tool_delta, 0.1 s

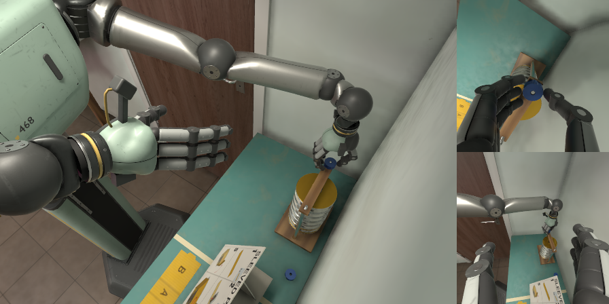R -89 340 297, 62 45 65, 76 -12 -64, 126, tips 0 -75 145, 23 74 147, 0 74 147, -23 74 147. L 261 707 457, 1 100 -1, 98 -1 -19, 36, tips 0 27 145, 23 -21 146, 0 -27 146, -23 -23 146. Base. Camera 988, -5 81 58, 100 6 0

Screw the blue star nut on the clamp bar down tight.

R500500501 L500500501500500440506t500503500i500497500m500498500r500497500 B500500500
